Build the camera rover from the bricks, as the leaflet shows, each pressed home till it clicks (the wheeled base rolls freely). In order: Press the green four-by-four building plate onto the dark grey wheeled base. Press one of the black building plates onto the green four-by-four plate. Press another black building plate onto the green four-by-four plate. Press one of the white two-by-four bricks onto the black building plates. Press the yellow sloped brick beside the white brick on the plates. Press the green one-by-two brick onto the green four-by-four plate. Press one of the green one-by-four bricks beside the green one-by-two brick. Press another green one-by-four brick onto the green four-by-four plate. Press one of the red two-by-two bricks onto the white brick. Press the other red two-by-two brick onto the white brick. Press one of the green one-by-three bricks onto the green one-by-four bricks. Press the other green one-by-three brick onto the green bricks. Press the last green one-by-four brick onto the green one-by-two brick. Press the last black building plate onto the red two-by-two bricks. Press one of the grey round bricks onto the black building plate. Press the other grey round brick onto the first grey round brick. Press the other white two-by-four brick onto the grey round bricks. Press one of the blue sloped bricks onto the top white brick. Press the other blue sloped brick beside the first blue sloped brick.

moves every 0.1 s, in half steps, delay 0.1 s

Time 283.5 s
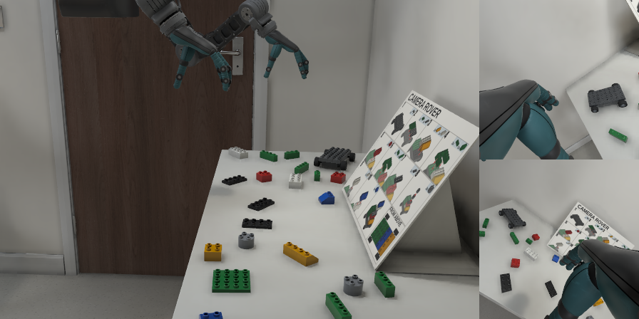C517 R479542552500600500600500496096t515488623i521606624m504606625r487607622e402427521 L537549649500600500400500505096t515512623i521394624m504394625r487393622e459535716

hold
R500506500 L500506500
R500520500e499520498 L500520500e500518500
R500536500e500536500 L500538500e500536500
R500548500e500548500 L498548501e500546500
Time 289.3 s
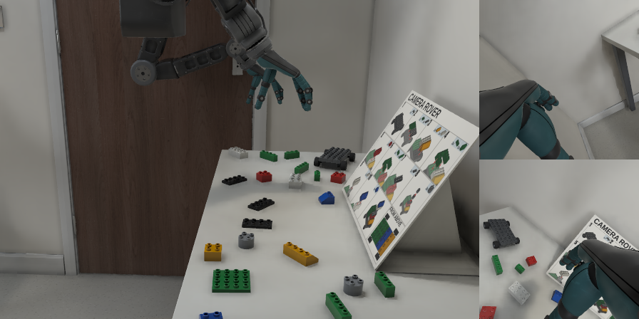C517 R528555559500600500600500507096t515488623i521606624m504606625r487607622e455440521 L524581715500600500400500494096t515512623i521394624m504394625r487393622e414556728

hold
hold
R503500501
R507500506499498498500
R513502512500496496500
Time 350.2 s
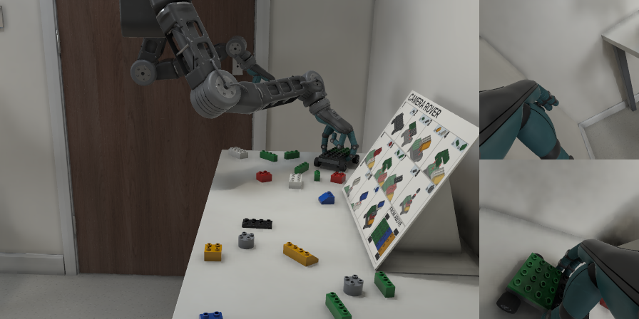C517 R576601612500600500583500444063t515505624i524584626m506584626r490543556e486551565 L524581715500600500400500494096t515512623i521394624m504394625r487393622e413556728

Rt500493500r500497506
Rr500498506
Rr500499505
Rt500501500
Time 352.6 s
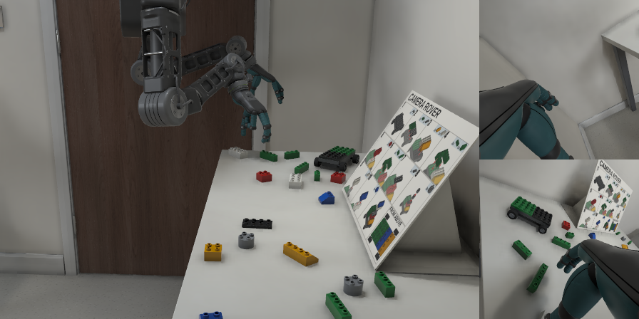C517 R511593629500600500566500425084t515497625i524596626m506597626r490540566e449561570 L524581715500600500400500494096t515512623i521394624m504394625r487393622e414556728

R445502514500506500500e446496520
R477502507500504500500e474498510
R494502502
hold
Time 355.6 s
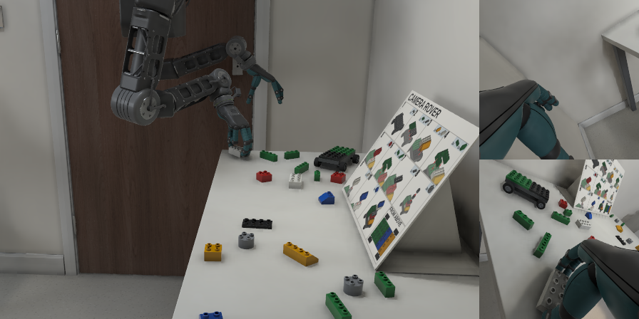C517 R502604633500600500558500419061t515509624i524585626m506584625r490540565e433561580 L524581715500600500400500494096t515512623i521394624m504394625r487393622e414556728

R552442485500492500500i500498500r500500497
R584452473500488500500r500501498e559508491
R601472466498486501500e567506485
R608488464498484501500e569504485
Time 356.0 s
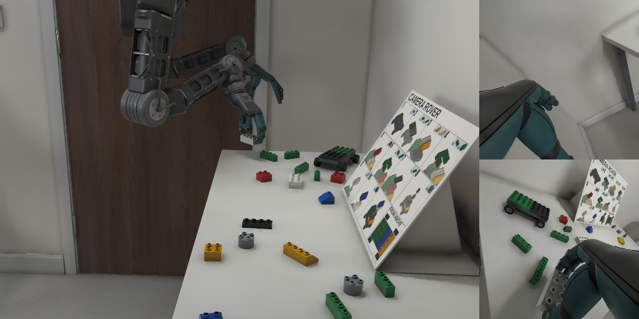C517 R514593629500600500563500422061t515509624i524585626m506584626r490541561e439562579 L524581715500600500400500494096t515512623i521394624m504394625r487393622e413556728

R609494465500484500500e566502484
R609494465502484499500e565498484
R611492465502484499500e565494484
R610494463499484498500e565492486
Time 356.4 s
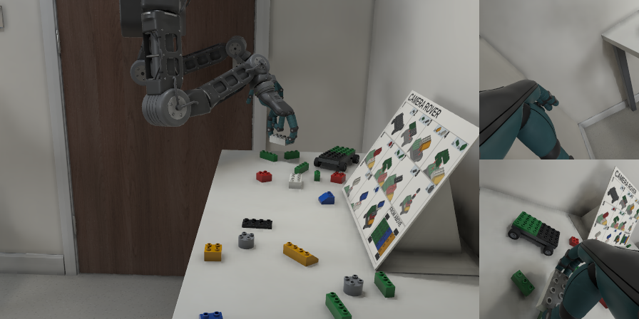C517 R537592622499600500572501430061t515509624i524585626m506584626r490541561e454562576 L524581715500600500400500494096t515512623i521394624m504394625r487393622e413556728

R608498464499484498500e565490486
R609502465500484500500e563488487
R610506463500484500500e564484489
R597506468502486499500e557484492
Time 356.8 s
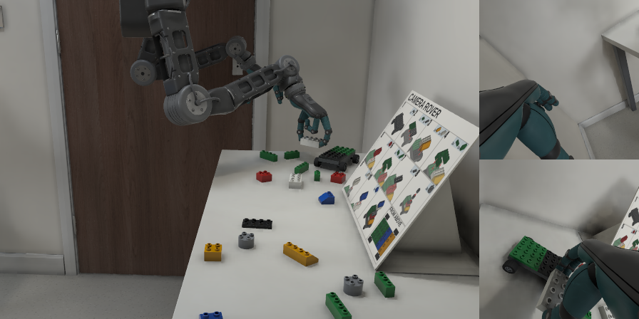C517 R560591614499600500579500439061t515509624i524585626m506584626r490541561e468560574 L524581715500600500400500494096t515512623i521394624m504394625r487393622e413556728

R576506476501488497500
R546504485
R519502493499496498500
hold
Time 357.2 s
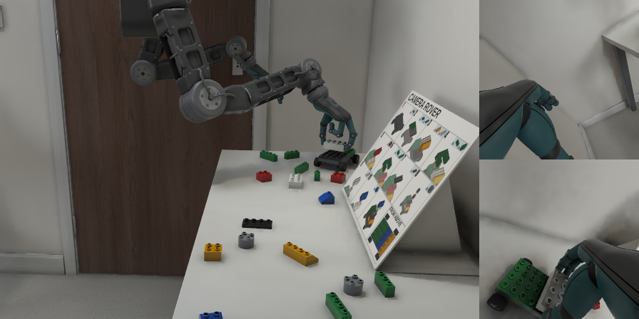C517 R574592610500600500583500445061t515509624i524585626m506584626r490541561e477557573 L524581715500600500400500494096t515512623i521394624m504394625r487393622e414556728

hold
hold
hold
R500504500
R497508499
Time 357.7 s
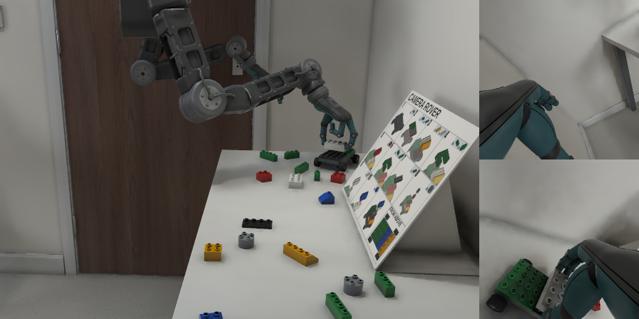C517 R574592610500600500584500445061t515509624i524585626m506584626r490541561e478557572 L524581715500600500400500494096t515512623i521394624m504394625r487393622e414556728

R497512499
R499512498
R500510500
R500508500
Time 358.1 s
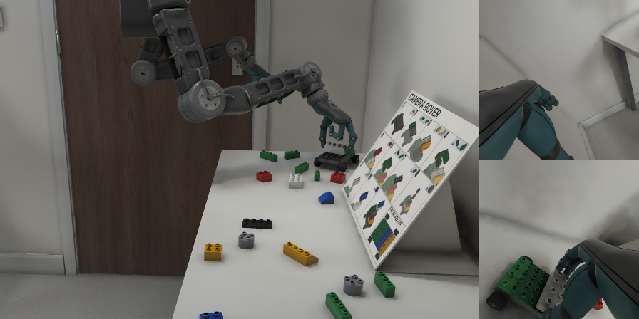C517 R574595609500600500584500445061t515509624i524585626m506584626r490541561e477557572 L524581715500600500400500494096t515512623i521394624m504394625r487393622e414556728

R500506500
R500504500
hold
hold
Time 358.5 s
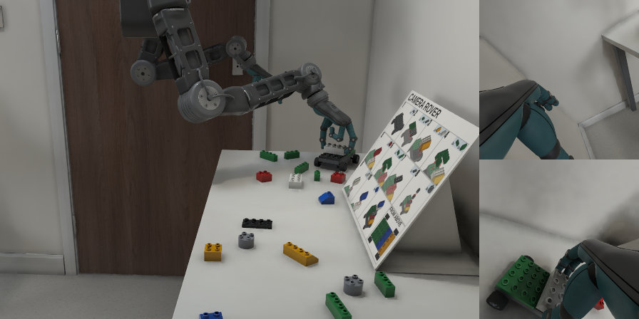C517 R574595609500600500584500445061t515509624i524584626m506584625r490541561e477557572 L524581715500600500400500494096t515512623i521394624m504394625r487393622e414556728

hold
Rt501504500r500500499
Rt500502500i500499500m500499500
R500502500t500499500i500501500m500501500r500500501
Rt500498500i500503500m500503500r500500501
Rt500496500i500505500m500505500
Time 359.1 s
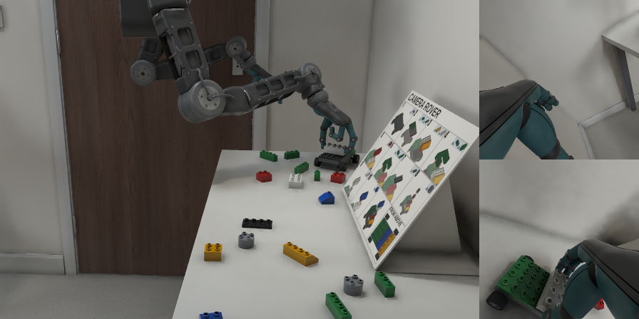C517 R574595609500600500584500445062t515508624i524585626m506584625r490541561e477557572 L524581715500600500400500494096t515512623i521394624m504394625r487393622e414556728

Rt500492500i500508500m500508500r500500501
Rt500494500i500506500r500499503
Rr500499504
hold
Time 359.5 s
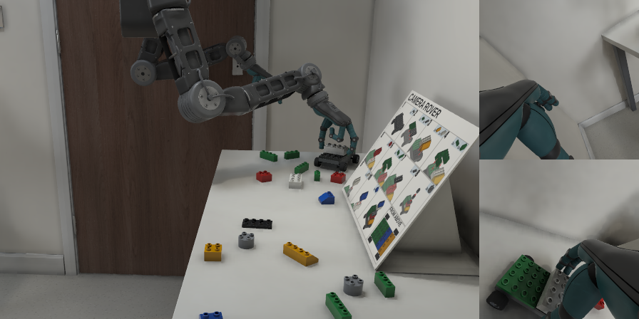C517 R574595609500600500584500445076t515501624i524592626m506592625r490541563e477557573 L524581715500600500400500494096t515512623i521394624m504394625r487393622e414556728

hold
R500498500r500500501
R500492500
R500486500
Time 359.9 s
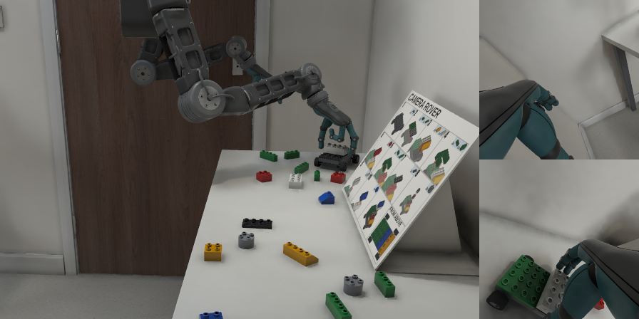C517 R574595609500600500584500445078t515500624i524593626m506593625r490540566e477557573 L524581715500600500400500494096t515512623i521394624m504394625r487393622e414556728

R502478499
R502470499
R502472499
R500486500
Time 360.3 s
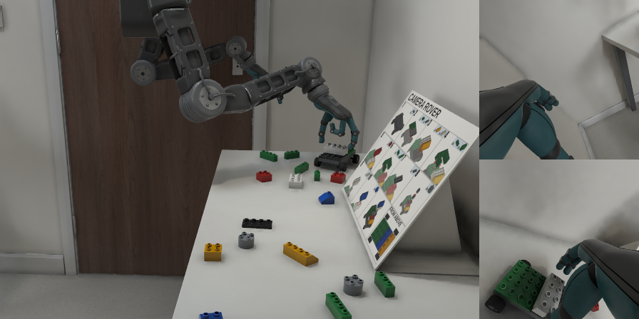C517 R574590609500600500584500445078t515500624i524593626m506593625r490540566e478557572 L524581715500600500400500494096t515512623i521394624m504394625r487393622e414556728

hold
hold
Rt500507500i500494500m500493500
R501498502t500512500i500489500m500488500
Rt500512500i500489500m500488500
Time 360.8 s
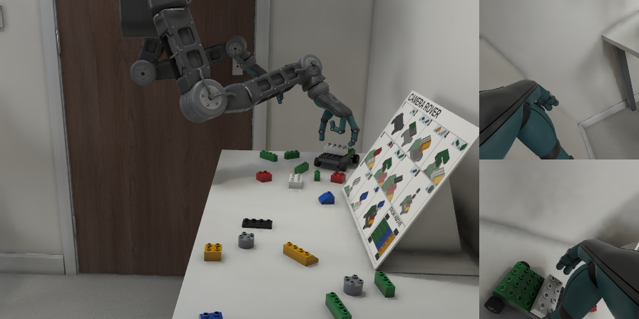C517 R574589609500600500584500445075t515502624i524592626m506592625r490540566e478557572 L524581715500600500400500494096t515512623i521394624m504394625r487393622e414556728

Rt500511500i500489500m500488500
R500504500t500510500i500489500m500493500
R500510500t500508500i500495500m500495500
R496522500t500502500i500496500m500496500
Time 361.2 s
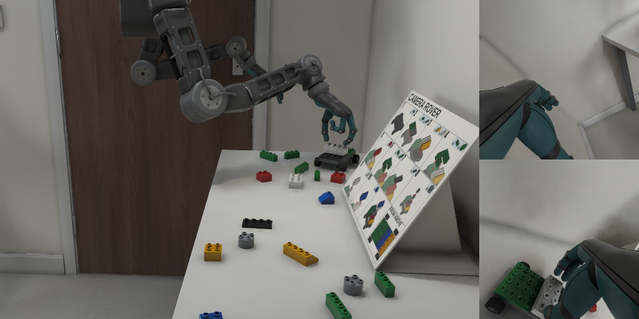C517 R574589610500600500584500445045t515516625i524577626m506576625r490540566e478557573 L524581715500600500400500494096t515512623i521394624m504394625r487393622e414556728

R491528499t500499500m500499500
R487532499t500506499i499494499m500496499r500500499
R483538500t501517496i499490498m500492498r500500497
R481540501t502526493i498486497m500488497
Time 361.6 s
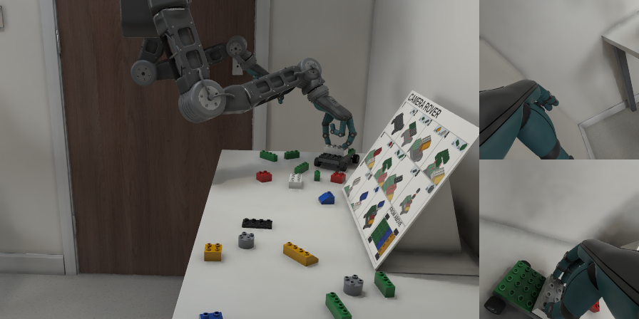C517 R574591609502600500584498445040t515519624i524573626m506573624r490540566e477557572 L525581714501600500400501494096t515512623i521394624m504394625r487393622e414556728

R478542500r500500497
R480542499t501523494m500496499r500500497
Rt501517496i499488498m500502501
R482544498t501512498i500490499m500505502r500500497
